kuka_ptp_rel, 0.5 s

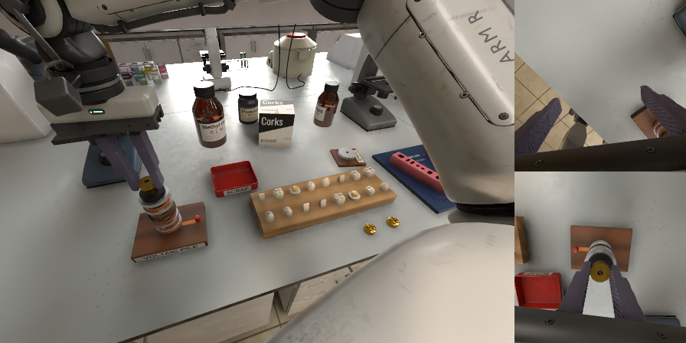R joints 126 6 -116 77 -49 81 82, 473 -7 182, 0 0 -100, 39 92 0, 31. L joints 113 41 -91 80 105 -107 -97, 506 256 230, 0 0 -100, 67 -74 0, 128. Torso joints 376. Base. Head -32 43. Camera 141 -44 451, 62 -39 -68, -53 -85 0

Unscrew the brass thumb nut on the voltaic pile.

R: PTP_REL {A1 -5.55, A2 2.38, A3 8.43, A4 0.37, A5 -8.14, A6 4.62, A7 -55.20}
R: GRIP(21.0)
L: PTP_REL {A1 -0.06, A2 0.04, A3 -0.02, A4 0.08, A5 -0.03, A6 0.07, A7 0.03}
